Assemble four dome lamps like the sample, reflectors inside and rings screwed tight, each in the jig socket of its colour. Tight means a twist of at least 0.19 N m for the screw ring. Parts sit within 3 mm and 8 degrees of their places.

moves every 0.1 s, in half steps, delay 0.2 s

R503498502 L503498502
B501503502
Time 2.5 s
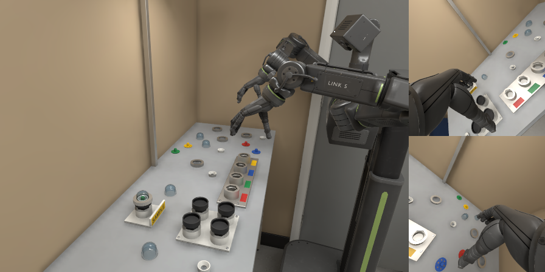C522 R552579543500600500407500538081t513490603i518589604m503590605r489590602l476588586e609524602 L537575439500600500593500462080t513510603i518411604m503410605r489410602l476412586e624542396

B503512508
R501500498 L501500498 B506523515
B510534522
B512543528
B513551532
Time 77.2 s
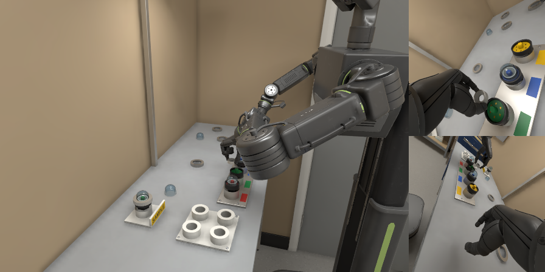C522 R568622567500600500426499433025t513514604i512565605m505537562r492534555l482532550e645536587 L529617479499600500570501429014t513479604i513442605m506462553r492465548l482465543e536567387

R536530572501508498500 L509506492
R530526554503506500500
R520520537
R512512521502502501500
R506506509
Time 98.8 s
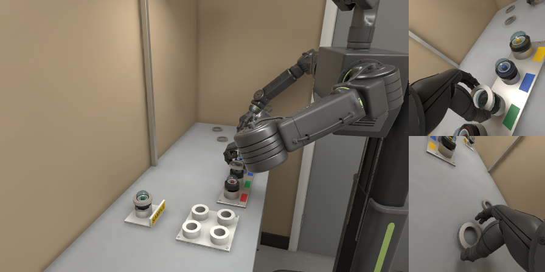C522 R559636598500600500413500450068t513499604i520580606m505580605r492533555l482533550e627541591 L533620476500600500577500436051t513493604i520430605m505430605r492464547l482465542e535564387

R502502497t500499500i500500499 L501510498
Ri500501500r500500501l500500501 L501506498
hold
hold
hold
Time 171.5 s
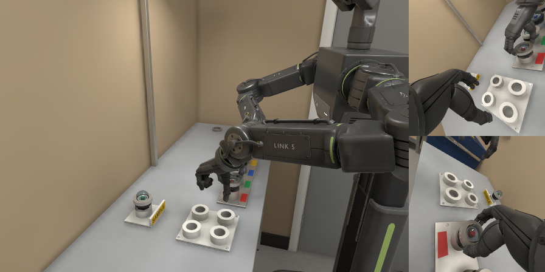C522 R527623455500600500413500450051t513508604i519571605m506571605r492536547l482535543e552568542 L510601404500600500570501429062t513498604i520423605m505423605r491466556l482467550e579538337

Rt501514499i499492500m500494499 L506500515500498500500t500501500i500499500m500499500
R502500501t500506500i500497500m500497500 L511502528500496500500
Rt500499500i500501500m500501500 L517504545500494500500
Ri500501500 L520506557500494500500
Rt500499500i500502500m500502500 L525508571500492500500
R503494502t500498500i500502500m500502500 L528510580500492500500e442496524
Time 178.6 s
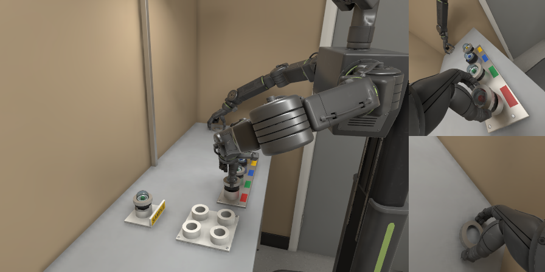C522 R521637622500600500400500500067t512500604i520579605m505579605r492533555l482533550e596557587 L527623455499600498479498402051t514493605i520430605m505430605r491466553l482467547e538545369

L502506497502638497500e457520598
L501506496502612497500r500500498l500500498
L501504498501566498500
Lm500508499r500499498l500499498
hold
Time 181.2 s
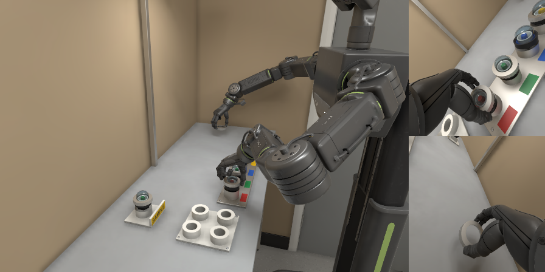C522 R525625594500600501416500445051t512507605i520570605m506571605r492533549l482533544e606548591 L527623455500600501583500444060t513497604i520425606m505424605r492467555l482467550e548567366

R527464336498404499500
R529466337498402499500r500501499l500501499
R527468336498402499500
R527470336498402499500
R525474335498404499500e405518467
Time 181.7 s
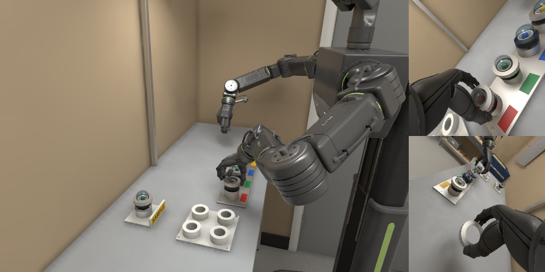C522 R530617559500600501473501404051t512507605i520570605m506571605r492534548l482534543e602546590 L527623455500600500583500444060t513497604i520425606m505424605r492467555l482467550e547567366

R527480336498404499500e392520455
R528486341498408499500r500501499e378508442
R525490352498414499500e376494433 Le496494502
R524498371500424497500e384480429
R519504390500436500500e396474425
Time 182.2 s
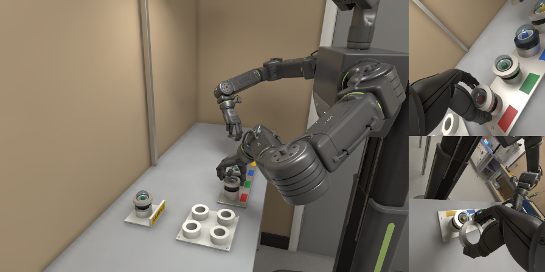C522 R536612521499600500550501413051t512507605i520570605m506571605r492536547l482535543e577549580 L527623455500600500583500444060t513497604i520425606m505424605r492467555l482467550e547567366

R517510413500448500500e414476429
R513512432500460500500e434478438
R509512457500472500500e455486454
R506508472498484499500e471490469
R504504488
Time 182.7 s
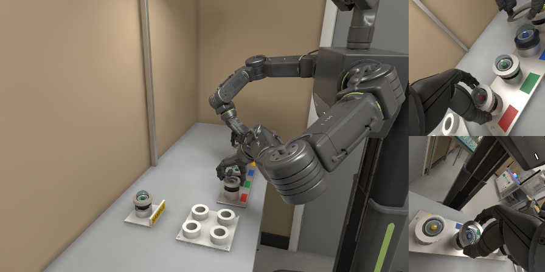C522 R539613501500600501580501440051t512507605i520570605m506571605r492536547l482535543e561545568 L527623454500600500583500444060t513497604i520425606m505424605r492467555l482467550e547566366

hold
R503500500499500502500
hold
hold
hold
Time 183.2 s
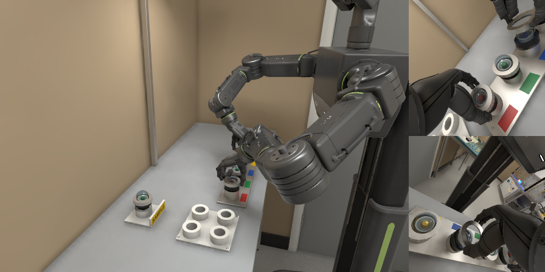C522 R540614497500600500584500446051t512507605i520570605m506571605r492536547l482535543e557544564 L527623454500600500583500444060t513497604i520425606m505424605r492467555l482467550e547566366

hold
R502500501
R502500504 L503500502
hold
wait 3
R503510500 L503498500500506500500t500494500i500504500m500506500
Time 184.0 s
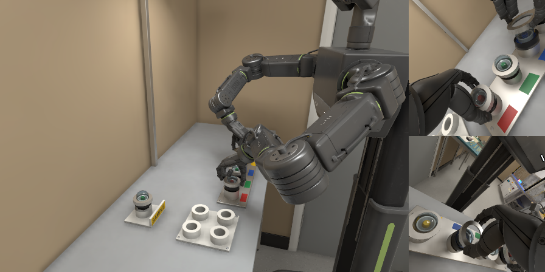C522 R540615498500600500584500446051t512507605i520570605m506571605r492536547l482535543e558544564 L527623455500600500583500444060t513497604i520425606m505424605r492467555l482467550e547566366

R503522500 L500496500500518500500t500488500i500510500m500511500
R503530500 L498496499500558500500t500488500i500510500m500512500
R503532500 L497496500500596500500t500499500i500498500m500500499
R503528500 L496496502500616500500t499492500i500499500m500502499e474414491
R501522498 L498494503503616500500t499486499i499503500m500504499r500500498l500500498e455396517
R503516500t502516499 L496494505503610500500t499483498i499507499m500507499
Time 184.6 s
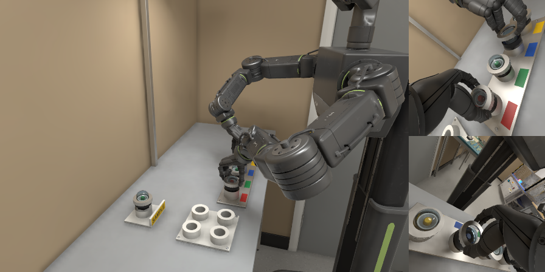C522 R540619498500600500584500446051t512507605i520570605m506571605r492536547l482535543e557547563 L527623455501600499563499422052t514494605i520429606m505429606r492467555l482467550e547561364

R502510501 L499496504502604501500r500500497l501500498
R503506502 L504498505502602501500t500484499m500508499l501500498
R502502501500530500500 L506498505503610500500t499484499i500506500r500500498
R503500500500570500500e533492539 L506498502502624497500r500500498l500500498
R503500500500606500500 L503502500502636497500r500500498l500500498
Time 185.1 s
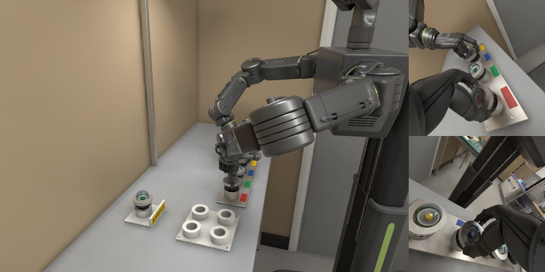C522 R540623498500600500584500446051t513507605i520570605m505570605r492536547l482535543e557548563 L527623455499600498485498401051t514493604i519429605m505429605r492467552l483467547e538545369

R503500500500620500500 L502504501502640497500e458520601
R503498500498624499500 L502504501501608498500t498484498r500500498l500500498
R502498497497620500500 L502502501501562498500
R502498497497618500500e544486535
R500500497496614499500e555524536
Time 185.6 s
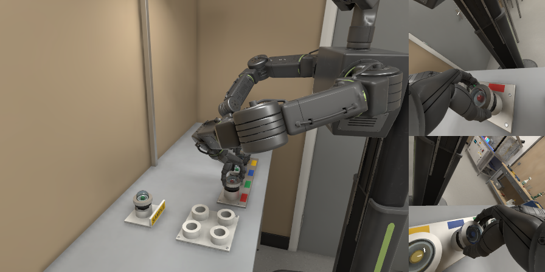C522 R540623498500600502530502405051t512507605i520570605m505570605r492536547l482535543e567546573 L527623455500600500412500453051t514493605i520429605m505429605r492467550l482467545e532550384

R497500500496614499500 Lr500499499l500499499
R496498502496618502500
R498500503498624503500
R500504503498630506500
R503506502498614506500 Lt497484498r499499499l500499500
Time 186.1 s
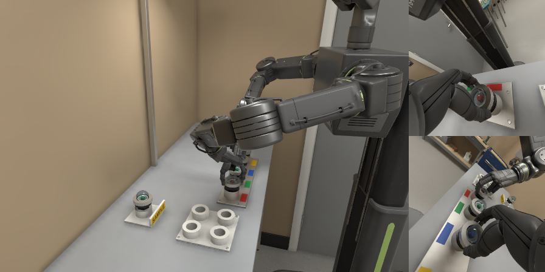C522 R539623498502600502447503415051t512507605i520570605m505570605r492536547l482535543e578551580 L527624455500600501407500463051t514493604i520429605m505429605r492466548l482466543e531550386

R504506501498576506500
Rt503517498m499494499
hold
R502504501 Lm501508499r500499500
hold
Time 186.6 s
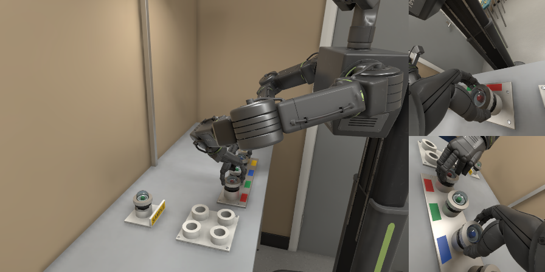C522 R539623498500600500405500470051t512507605i520570605m505570605r492536547l482535543e582566577 L527624454500600501407500463051t513493604i520429605m505429605r491465547l482465543e531550387

R502502501500500500500t502510500i499495500m500496500 Lt498490500i500503500m500505500
R502500501500498500500t500502500i500499500m500499500 L502498501498498499500t500498500i500501500m499501500r500501500
R502496501500478500500t500499500i500501500m500501500 L502496501498480499500t500501500i500499500m499499500
R499496502500434500500t500498500i500501500m500502500e505450524 L502496501499436502500t500501500i500498500m500498500e516490455
R497494500501392498500t500498500i500502500m500502500 L504496501499396502500t500502500i500497500m500498500
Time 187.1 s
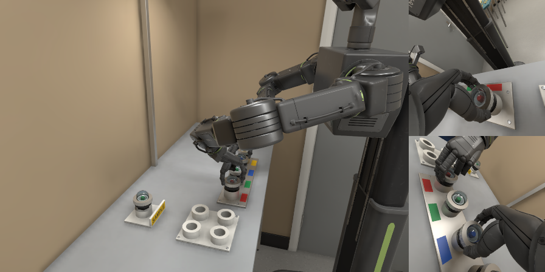C522 R539623498500600500405500470052t512506604i520571605m504571606r492536547l482535543e582566577 L527623455500600501407501462052t513494604i521429605m505429605r491465547l482465543e531550387

R497492498498372499500t500498500i500502500m500503500 L506494502500376500500t500502500i500497500m500497500e533474418
R496490495496370499500t500498500i500503500m500503500 L508492503503374500500t500503500i500497500
R496490495496384502500e435410477 L503494502503386500500
R498494496496396502500r500499501l501498502 L502496501503396500500i500499500e513454470
R502496497499404502500r500498505l500498504 L500496503503404500500r500500502l500501503e522500464
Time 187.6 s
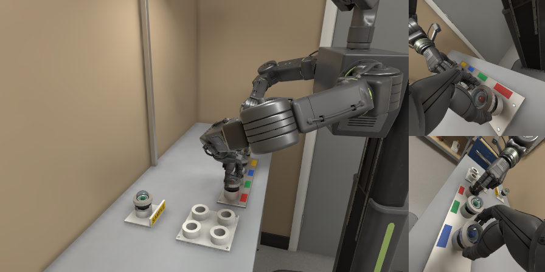C522 R540623498502600502449503414058t512504604i520574605m504574605r492536547l482535543e579551580 L527623455500600498453498412059t513497604i521425605m505425605r492466547l482465543e536546374

R507498498498394499500m501500500l500499504 L499494502503400500500t500499500i499500500r500501505e542564454
R506496499498380499500l500500503 L494492498502386501500r500501504l501502503
R506498499497366498500r500500502 L492498494500370503500l501502503
R503502502497360498500r500500502l500500501e424516421 L499504494501362506500r500500502
R502502501500390497500l500500501 L504504495504390505500
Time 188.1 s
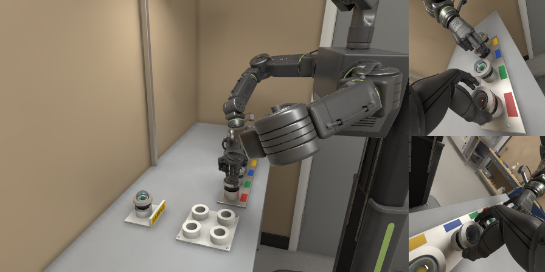C522 R540622498499600502527502404061t512503604i520576605m505575605r492534551l482533547e568546574 L527622455502600498528498404060t513498604i520424605m505425605r492466551l482466546e542550365

R500500503500436497500r500500502l500500501 L504502498504434505500r500500502l500500501
Rl500500501 Lt499500500r500500502l500500501
R504498501500494500500r500500502l500500501 L504500501
R503498500l500500501 Ll500500501
Rt500502500i500498500m500499500l501500502 Lt500498500i500501500m500501500r500500501l500499501
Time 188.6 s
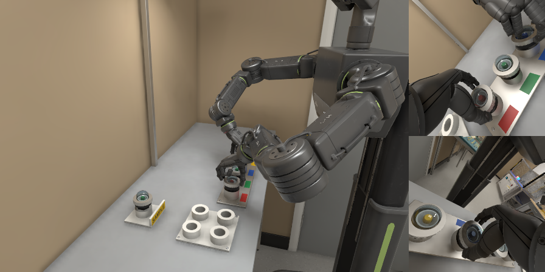C522 R540623498500600500582500443061t512503604i520576605m505575605r492534554l482533548e557548563 L527623455500600501583500444060t513497604i520424605m505425605r492467554l482468549e547565366

R500500500500504500500t500507500i500493500m500493500 L503500500500506500500t500492500i500506500m500507500
R500500500500512500500t500513500i500487500m500488500 L501500498500512500500t500487500i500511500m500512500
R502500501502546501500t500512500i500487500m500488500e519494524 L500500500498544499500t500492500i500511500m500512500
R502500501502588501500t501503500i500499500m500499499 L498498499498586499500t500498500i500499500m500501500e490436480
R502498501500616500500t502510500i499498500m500498499r500500499l500500498 L499498502498612499500t500491500i500501500m500502499r500499499l500500499
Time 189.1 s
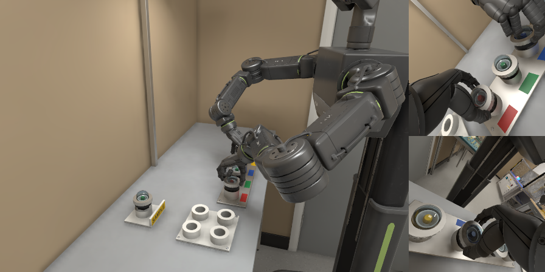C522 R540623498500600500580500440052t512506604i520570605m505570606r492534555l482533550e558548564 L527623455500600500580500440052t513494604i520429606m505429606r492467555l482467550e547564365

R501498498499620502500t503517499i499495500m500495498r500500497 L498496503500618500500t500484499i499504499m500505498r500500498l500500498
R502496497499616502500i499493500m500493499e547470545 L496496505503612500500t499483498i499507499m500508498r500500497l501500498
R500498497499610502500t502516498i499491499m500492498l500500498 L498496503503604500500t500482499i500507500l501500498e457430541
R500498497497606500500r500500498e539494531 L502496504503598500500t500482498i500506500r500500498l501499498e473482537
R500498497496608499500t502516498r500500498l501500498e566556539 L506498505503604500500r500500498
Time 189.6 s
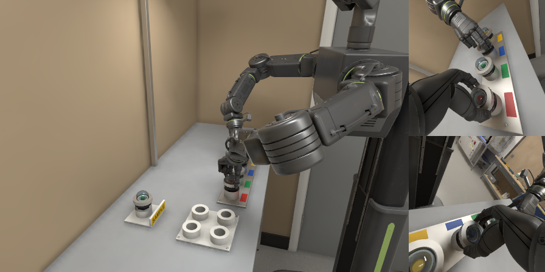C522 R539623498500600502519502402051t512507605i520571606m506571605r492534553l482533548e568544574 L527623455500600498520498402051t513493604i519430605m505430605r492467554l482467548e541549366

R496498502497620500500m500494499r500500498l501500498 L508500503503618500500t498483498r500500498l500500498
R494498505499636502500 L504500501504632498500
R498504506499646504500t504518499i499494500r500500498l500500498 L504504498502638497500m501507499r500500498l500500498e461524590
R503506502498632506500 L501504498502624497500
R504504501498586506500 L501504498500580497500
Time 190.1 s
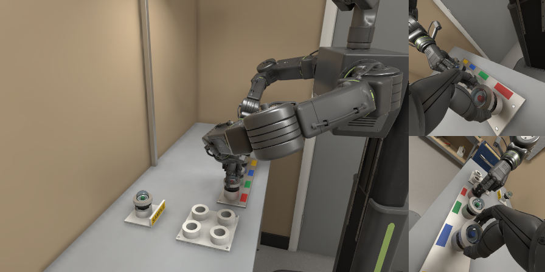C522 R539623498503600502438503421051t512507604i520569605m506570605r492534550l483533546e579553580 L527623455499600499442498419051t514493604i520430605m505430605r492467551l482467546e536550375

R503504500499542504500t502517499i499492500r499501498l500501499 L502504501500538497500r500499498l500499499
hold
hold
hold
R503502500501498498500t502510500i499495500m500496500 L503500500500498500500t500490500i499504500m500505500r500499500
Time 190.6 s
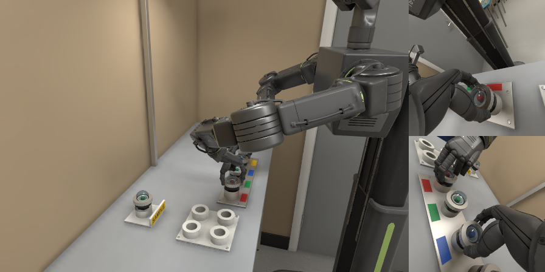C522 R539623498500600499404500471051t512507604i520570605m505570605r492534548l482534544e582566577 L527624455500600500407500462051t513493604i520429605m505429605r492466548l482466544e531552386

R503500500501488498500t500502500i500499500m500499500 L503496500500490500500t500498500i500501500m500501500r500500501e502490491
R501498498501446498500t500499500i500501500m500501500 L503496502500450500500t500501500i500499500m500499500r500501500e512490464
R500496500503400500500t500499500i500502500m500501500 L503496502500406500500t500501500i500498500m500499500r500501500
R498494499500374500500t500498500i500502500m500502500 L504494501500380500500t500502500i500498500m500498500e535482416
R495492496497368500500t500498500i500502500m500503500 L507494500502374501500t500502500i500497500m500497500
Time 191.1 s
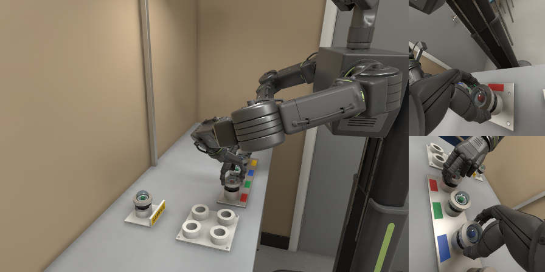C522 R539623498501600500411501454054t512505604i520571606m505572605r491534548l482534544e582564578 L527623455500600500415500448054t513495604i521428605m506428605r492466548l482465544e531550385

R495490496497378500500t500497500i500503500m500503500 L506494502502380501500t501503500i500497500m500497500
R498492496497390500500t500498500r500500501l500500501e437430474 L500496503503390500500t501502500r500500501l500500501
R504496495497396500500e447468468 L500496503504398498500e523498462
R505498496497388500500r500500503l500499503 L500494503503394500500t500499500m500499500r500501502l500501503e543558452
R507498498498374499500t500501500r500500503l500499503 L496494499502380501500r500500504
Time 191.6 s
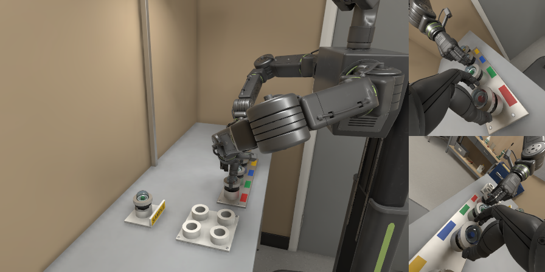C522 R539622497500600502483502402060t512502604i520575606m505575605r492534548l482534544e574546579 L527623455500600498487498401060t513498604i520425605m506425605r492466548l482465544e537544371

R506498499498362499500t501501500l500500503 L494496495502366504500l500500503
R504500501498356496500r500500502l500500502e421514419 L499502494501360506500r500500502l500500502
R502502501498388496500 L502504497504390505500r500500502
R502500501500434497500r500500502l500500501 L503502500504436505500r500500503l501501502
Rl501500501 L503500500502474504500
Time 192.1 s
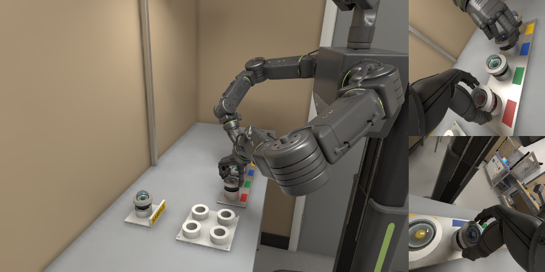C522 R540623498499600501576501435060t513503604i520575606m505575605r492534552l481534548e559548565 L527623455502600499576498435060t513497604i520425605m506424605r492467553l482466548e547564365

Rr500500502 Ll500501502
Rr500500502
Rt500502500m500499500l500499501 Lt500498500i500501500m500501500
R500498500498504499500t500507500i500494500m500493500 L500500500499504502500t500492500i500507500m500507500
R502498501498512499500t500512500i500489500m500488500 L501498498499512502500t500487500i500512500m500512500
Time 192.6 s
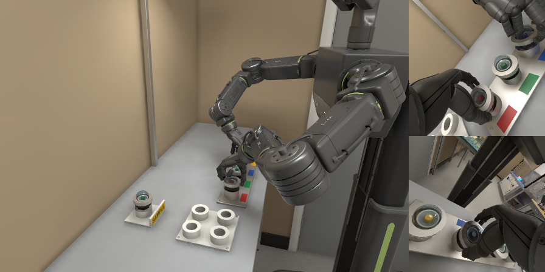C522 R540623498500600501583501444060t513503604i520575606m505575605r492534555l482533549e557548563 L527623455500600500583500444060t513497604i520425605m506424605r492467555l482467550e547567366

R502500501500546500500t500512500i500489500m500488500e521494525 L500498500498546499500t500488500i500512500m500512500
R503500500500588500500t500503500i500501500m500499500 L498496499498586499500t500497500i499500500m500500499
R503498500500616500500t501509500i499500500m500498499r500500499l501500499e560482564 L497496500498614499500t500490500i499501500m500502499r499500499l500500499
R504498498500624500500t502515499i499497499m500495498r500500497l501500498 L498496503501620498500t500484499i499505500m500505499r500500497l501500498e462402504
R502496497499620502500t503517498i499493499m500493498 L499496504503614500500t500483499i499508500m500508499e448396534
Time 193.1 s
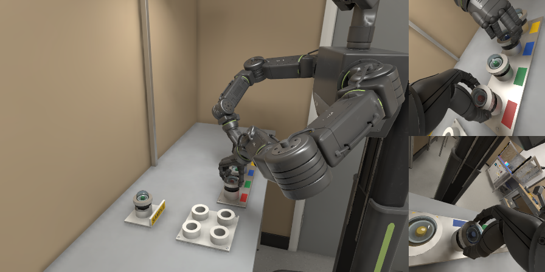C522 R540623498500600501560501420053t512506605i521571606m505571606r492534555l482533550e561547567 L527623455500600499560499420052t514494605i520429606m505429605r492467555l482467550e547562364

R501498498499614502500m500492499l501500498e539474534 L499496504503606500500i499508499l501499498
R501498498497610500500t503517498r500500498l501500498e548506536 L502498504502602501500t500483498r500500498l501500498
R500496497496614499500i499493500r500500498e570566537 L505498504503610500500r500500498
R496496499497626500500r500500498l500500498 L506500502501622498500t498483498m500506499r500500498l500500498
R495500504498638503500 L504500498502634497500
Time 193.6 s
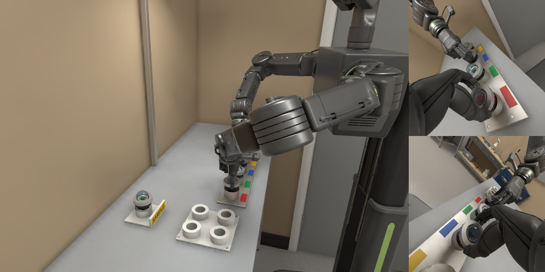C522 R539623497501600502469502405051t512507604i520571605m505570605r492534551l483533547e574546579 L527623455499600498473498404050t514493605i520430605m505430605r492467552l483467547e537546371

R499506504498646506500r500500498l500500498 L502504497502640497500i500506500r500500498l500500498e461524593
R505506504497624508500 L501504498502616497500
R504504501498578506500 L500504500502572497500
Rt502516499r500501498l500501499 Lm500507499r499499498l500499499
hold
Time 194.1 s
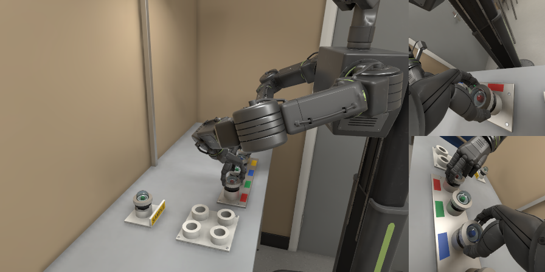C522 R539623498501600500407501462051t513508604i520571605m505570605r492534549l482533544e582563579 L527624455499600501410500456051t513493604i520430605m505429605r492467549l483467545e532550383

hold
hold
R503500500500498500500t501508500i500496500m500496499 L503498500497498500500t500492500i499504500m500504500
R503496500500488500500t500500499i500499500m500499500 L502496501499488502500t499500500i500501500m500501500
R500494500500448500500t500499500i500501500m500501500 L502496501500450500500t500501500i500499500m500499500e511490466
R500494500501402498500t500499500i500502500m500502500 L502496501500406500500t500501500i500498500m500498500
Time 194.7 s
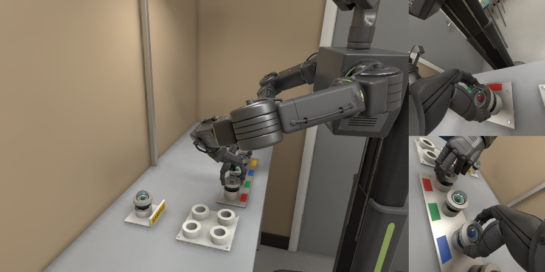C522 R539623498500600500405500469052t512507604i520571605m505571605r492535548l482534543e582566577 L527624455500600500408500462051t513493604i520429605m505429605r492466548l482466544e531551386

R498492499500378500500t500498500i500503500m500502500 L504494501500384500500t500502500i500497500m500498500
R496490495497376500500t500497500i500503500m500503500e458406503 L508492503500380500500t500502500i500497500m500497500e532468427
R496492495496386502500t500497500i500503500m500503500e439408485 L506492502503388500500t501503500e521460451
R498494496497396500500i500501500r500500501l500500501e436428475 L502496501503396500500e513450470
R502496497499402502500m500501500r500499503l500500503 L500498503503404500500e515478469
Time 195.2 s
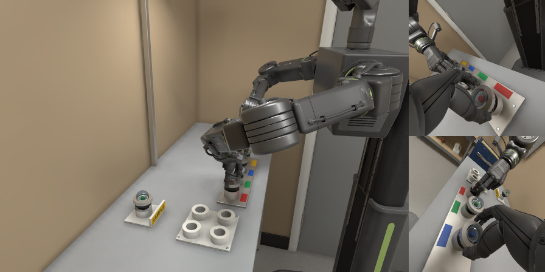C522 R540623497501600501450502413059t513504604i520575605m505574605r492535548l482534543e581554581 L527623455499600498454498411058t512496604i521426605m505426605r492466548l482466544e535547375

R505498496498398499500l500499502 L500496503503402500500r500500502l500500501e535542456
R507498498498384499500r500499505l500499505 L497494500503390500500t499499500i499500500r500499504l500500503
R506498499498368499500r500500504 L492496494502374501500r500500505l500501502
R504500501497358498500e426518428 L496502492502362504500l500500501
R502502501497372498500r500500502 L502504497502372507500r500501503l500500501
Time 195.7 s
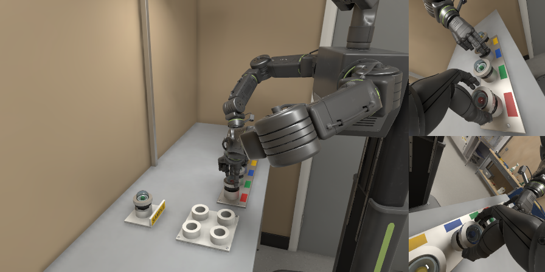C522 R540623498499600502528502404061t512502604i520576605m505576605r492533552l482533547e569546575 L527623455501600498529498404060t513498604i520425605m505425605r492466550l482466546e541548366

R500502503500416497500e449498445 L506502499504414505500r500500502
R502500501l500500501 Lr500500502l500500502
Rt500501500
L503500500r500500501
Ll501501502
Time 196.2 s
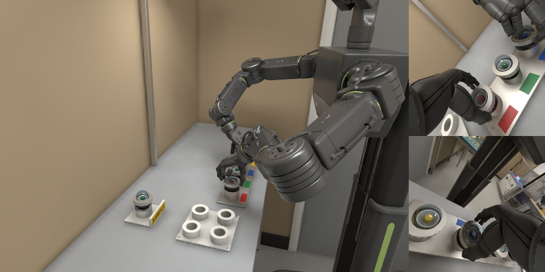C522 R540623498500600500582500443061t512502604i520576605m505576605r492533555l482533550e558548563 L527623455500600501583500444060t512497604i520425605m505425605r492466555l482466548e546565366

R500498500500502500500t500506500i500495500m500496500 L500500500499502502500t500495500i500504500m500504500
R500500500500506500500t500511500i500490500m500490500 L503500500499508502500t500490500i500510500m500510500
R500500500500528500500t500513500i500488500m500488500 L503500500497528500500t500488500i500512500m500512500
R503500500500570500500t500501500i500495500m500494500 L500498500498570499500t500499500i500501500m500506500
R503500500499608502500t501507500i499499500m500499499l501500499e556490562 L499498502498604499500t501494500i499501500m500501499e483424483
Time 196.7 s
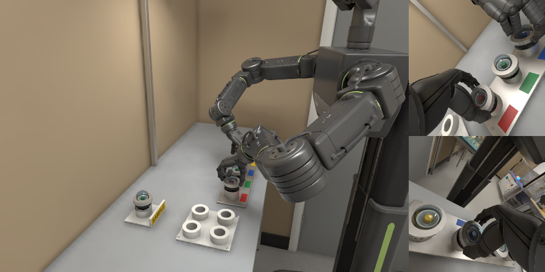C522 R540623498500600500581500441052t512507604i520571605m505571606r492533555l482533550e557548563 L527623455499600500581500441052t512494604i520429605m505429606r492466555l482467550e547565366

R502498497499624502500t501514500i499497500m500497499r500501498l501500498 L498498503501618498500t501487500i499504500m500503499r500500498l500500498
R502496497499622502500t502519499i499494500m500495499r500500497 L498496503501616498500t500482499i499507500m500506499
R501498496499616502500m500494499l501500498 L498496503503610500500t500484499m500507499r500500497
R500498497497610500500i499493500m500493499r500500498l501500498e542490534 L500498503503604500500t500483498i500507499l501500498e467464538
R500498497496610499500r500500498e559540534 L505498504503606500500r500500498
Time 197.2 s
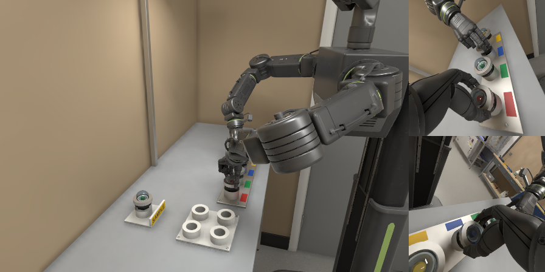C522 R539623498500600502516502401051t512507605i520571606m505571605r492534553l483533548e568546574 L527624455500600498518498402051t513494605i519430606m505430605r492466554l482467548e542551365

R496498499496620499500t501517498i499492499r500500498l500500498e576588532 L506500502503618500500t499483498r500500498l501499498
R493498502499634502500i499493499r499500498l500500498 L504500501504630498500r500500498l500500498
R496504505499644504500 L503504500502638497500
R503508502498638506500r500501498l500500498e516590475 L501504498502630497500t498484499r500500498l500500498e463518594
R504506501498596506500e499560474 L501504498501590496500
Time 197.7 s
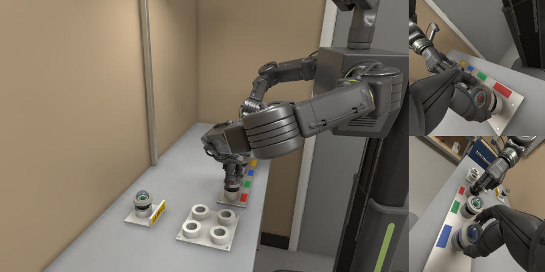C522 R539623498502600502433503426051t512507605i520570605m506571605r492533550l483533545e580555581 L527624455498600499437498423051t514493604i520430605m505430605r492466551l483467545e536549374

R503504500499550504500
Lm501507499r500499498l500499499
Rt502517498r499501499l500501499 L503502500500504500500
hold
hold
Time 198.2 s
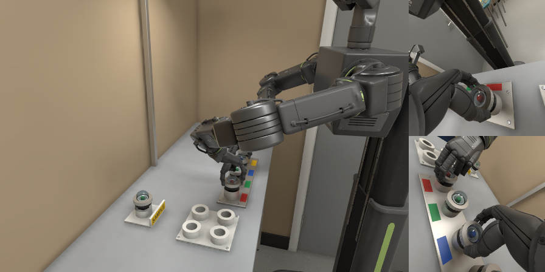C522 R540623498500600500404500470051t512508604i520570605m505571605r492534548l482533544e582566577 L527624455500600500407500462051t513493604i520430605m505429605r492466548l482466543e531551386

R502502501501498498500t502512499i499495500m500495499 L502500501500498500500t499488499i499505500m500505499r500499500l500499500
R502500501501488498500t501503500i500499500m500499500 L502496501500488500500t500497500i500501500m500502500r500499500l500499500
R499498502501446498500t500499500i500501500m500501500 L502494501500450500500t500501500i500499500m500499500r500501500l500501500
R499496502501402498500t500499500i500501500m500501500 L503496500500406500500t500501500i500499500m500499500r500501500l500501500e526488432
R497494500500374500500t499498500i500502500m500502500 L504494501500380500500t500502500i500498500m500498500
R496492495497368500500t499498500i500502500m500503500e452398502 L506494502501374498500t500502500i500498500m500497500
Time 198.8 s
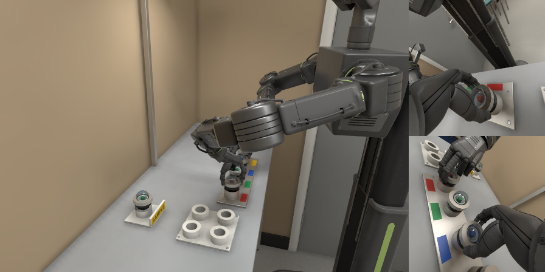C522 R539623498501600500408501461053t513506604i520571605m505572605r491535548l482534543e582564578 L527624455499600500411499454053t513494604i520429605m506429605r492465548l482465543e532551384

R496492495497378500500t499497500i500503500m500503500e431400482 L505492504503380500500t501503500i500497500m500497500
R497494498499390502500 L502496501503390500500t500502500i500497500r500500501l500500501
R502496497499396502500 L502496501503398500500e525500459
R507498498498388499500 L500496503503394500500t500499500m500499500r500500502l500500502e544562451
R508498499497374498500r500500501l500499503 L494494498502380501500r500499504l500500503
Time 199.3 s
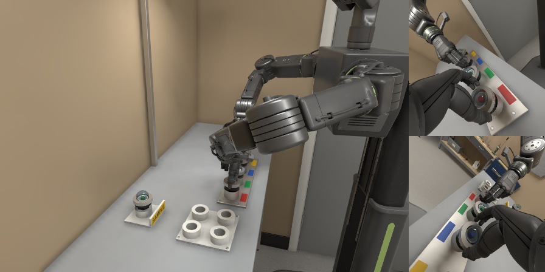C522 R539623497500600502475502403060t512503604i520575605m505575605r491535548l482534543e574546579 L527623455499600498480498402060t513498604i520425605m506425605r492466548l482466543e537544371

R506498499497362498500t501500500r501498503 L492498494502366504500r500500504l500500502
R503500500497356498500r500499505l500499505e421514419 L499502494504360505500
R502502501500388497500 L504504498504390505500l500500501
R502500501500434497500r500500502 L504500501504434505500r499500502
Rr500500502l501500501 L503500500r499500503l501501503
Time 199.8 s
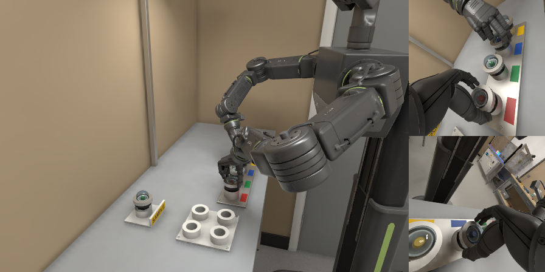C522 R540623498499600500563501423061t512502604i520576605m505576605r492534551l482532546e562549568 L527623455502600498564498423060t513497604i520425605m506424605r492466553l482466546e546561364

Rl501500501 Lr500500502l500500501
Rr500500502 Ll500500501
Rt500502500i500498500m500499500r500500502l500501501 Lt500498500i500502500m500501500l500500502
R501498498500504500500t500507500i500493500m500493500 L500500500499506502500t500493500i500508500m500507500
R501498498500512500500t500513500i500487500m500488500 L500498500499512502500t500487500i500513500m500512500
